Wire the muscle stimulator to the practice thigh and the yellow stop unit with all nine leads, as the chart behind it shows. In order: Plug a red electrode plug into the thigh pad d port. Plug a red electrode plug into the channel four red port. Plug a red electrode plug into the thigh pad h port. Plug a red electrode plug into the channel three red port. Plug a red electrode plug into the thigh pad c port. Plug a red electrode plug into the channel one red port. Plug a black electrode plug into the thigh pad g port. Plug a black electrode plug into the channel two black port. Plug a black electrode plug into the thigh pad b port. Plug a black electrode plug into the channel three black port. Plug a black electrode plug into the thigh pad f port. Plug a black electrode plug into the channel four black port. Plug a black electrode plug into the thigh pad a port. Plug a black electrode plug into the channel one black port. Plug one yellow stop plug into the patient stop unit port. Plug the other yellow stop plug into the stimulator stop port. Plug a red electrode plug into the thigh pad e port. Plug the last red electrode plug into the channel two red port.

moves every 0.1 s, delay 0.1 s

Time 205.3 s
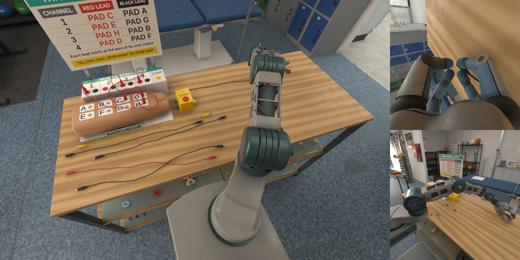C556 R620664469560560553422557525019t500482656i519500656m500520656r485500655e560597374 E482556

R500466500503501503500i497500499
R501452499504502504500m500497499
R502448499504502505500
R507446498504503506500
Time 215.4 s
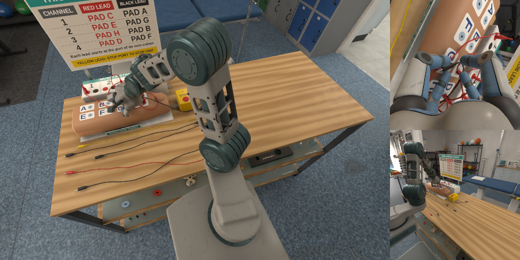C556 R424646385447576536495454589031t500476657i526500657m500526658r475500657e503551328 E482556

Rt500502501i495500500m500495500r503500501
R500504500t500501500i498500499m500497498r500500501
Rt500503499i494500498m500493497r504500499
Rt500503498i494500497m500493497r504500498
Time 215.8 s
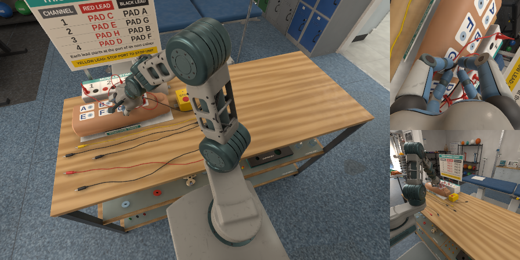C556 R424647385447577536495454589019t500482657i520500657m500520658r481500657e503551328 E482556

Rt500503499i495500498
hold
hold
R500500501t500503499i498500499m500498499r505500498
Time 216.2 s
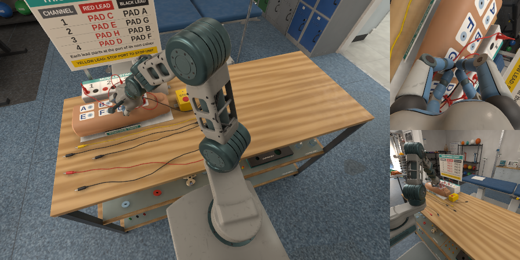C556 R424647385447577536495454589011t500483656i515500655m500513655r482500656e503551328 E482556

R500497501
R500494500
R500490500t500504498i498500499m500498499r506500497
R500486500t500502499i501500501m500502501r503500499
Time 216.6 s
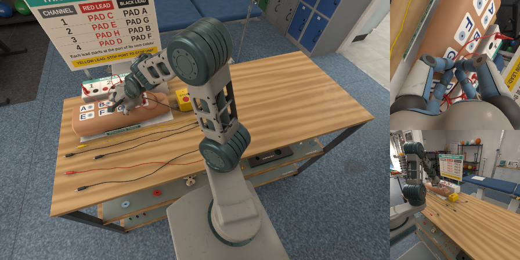C556 R424646385447577536495455589010t500483657i514500654m500512654r482500656e504551328 E482556

R500484500m500502501
R500489500
hold
hold
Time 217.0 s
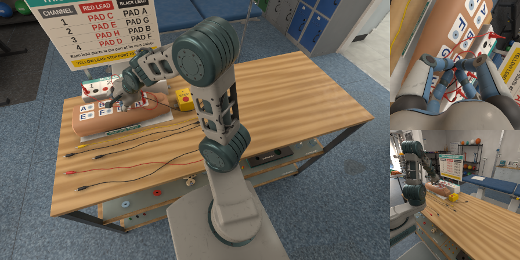C556 R424641385447577536495454589011t500483656i515500655m500513655r482500656e506550326 E482556

R500500500
hold
R501496499
R504481497
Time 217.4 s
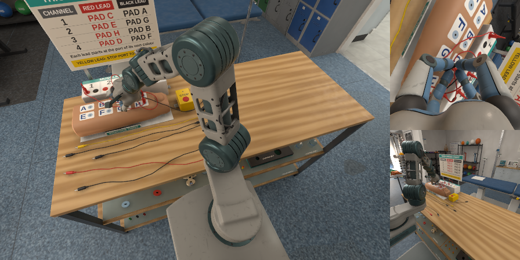C556 R424640385447577536495455589012t500483656i515500655m500513655r482500656e506550326 E482556

R509466494500501500500
R513455490500503500500t500503499m500499500r505500498
R514453487499506499500i498500499m500498499r506500497
R515460483498511498500t500504499i497500499m500497499r507500497e524498479
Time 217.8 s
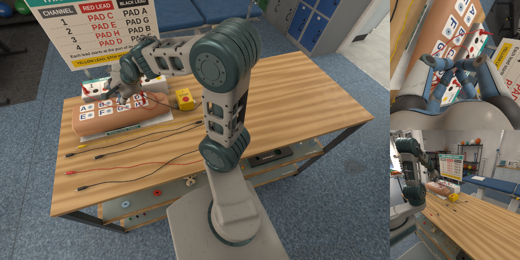C556 R428625382448577538498454589011t500483656i515500655m500513655r482500656e514547319 E482556

R514470482498515498500t500505498i496500498m500496498r509500496
R510482485499518499500t500506497i495500498m500495498r510500496
R505493488499519499500t500507497i494500497m500494497r511500495
R501500489500519498500
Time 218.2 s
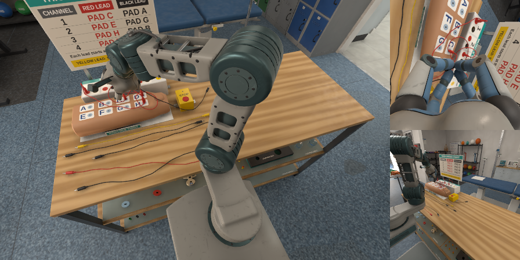C556 R434614375461579548520457588007t500484656i512500654m500510654r483500656e521547311 E482556

R501503490500519499500
R501507487500520499500r511500495
R503510485500520499500
R504512483499519499500
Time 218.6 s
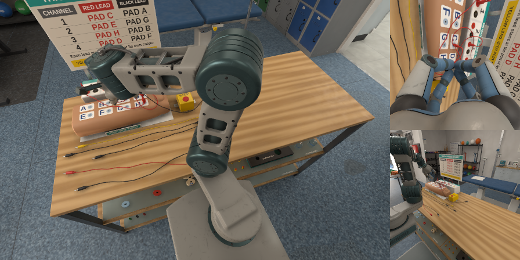C556 R435616370476579556544457579006t500485656i511500654m500510653r483500656e513546308 E482556

R506514482499519500500
R508517480500519499500
R509518478500519499500
R510519477500519499500
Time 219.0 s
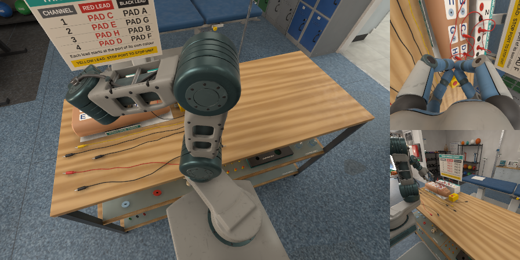C556 R438622363491580560562458566006t500485656i511500654m500510653r483500656e506546306 E482556

R512521478500519499500
R514523478500519499500
R515525477500519499500
R517528478501518499500
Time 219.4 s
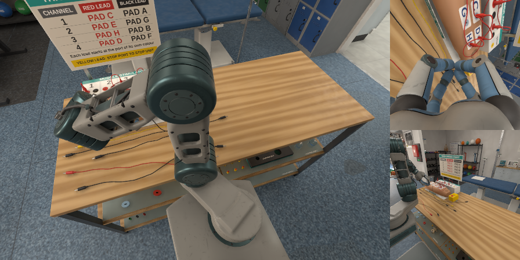C556 R444631353508580560578457546006t500485656i511500654m500510653r483500656e496547302 E482556

R518533480502518499500
R517539482502518499500
R515544486502517499500
R511547492501514500500
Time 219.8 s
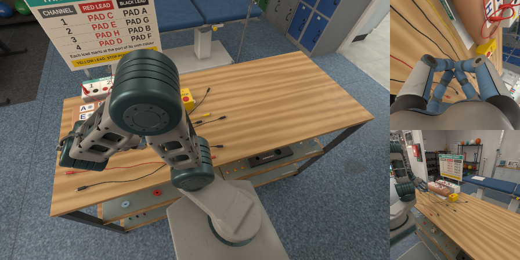C556 R452647344525577558586455523006t500485656i511500654m500510653r483500656e484548298 E482556

R507546498501511500500
R505538502500507500500
R502528502499504501500
R502519502499503501500
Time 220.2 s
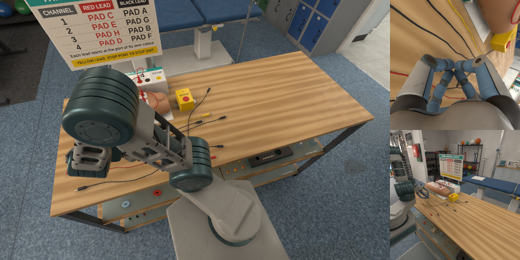C556 R456665344534576555588454509006t500485656i511500654m500510653r483500656e466555297 E482556

R501513502
Rt500505498i497500499m500497499r509500496
Rt500503499i501500501m500501501r505500498
Rt500502499i502500501m500502501r504500498
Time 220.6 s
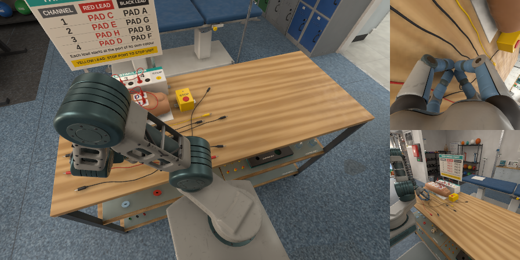C556 R456670344535577554589454507007t500484657i512500654m500510654r483500657e461558298 E482556

R500500500t500503499
Rr505500498
R501500501t500500499i502500501m500503501r502500499
Rt500494500i508500502m500509502r496500500
